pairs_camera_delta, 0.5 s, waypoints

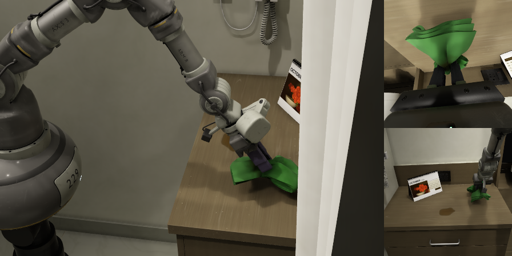R 179 85 1441, 56 71 42, 12 -58 81, 18. Camera 1836, -5 -82 -58

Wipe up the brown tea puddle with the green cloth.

position x=-57 y=-50 z=+91 rotation rx=-0.7 ry=-9.3 rz=-4.9 grip=-8
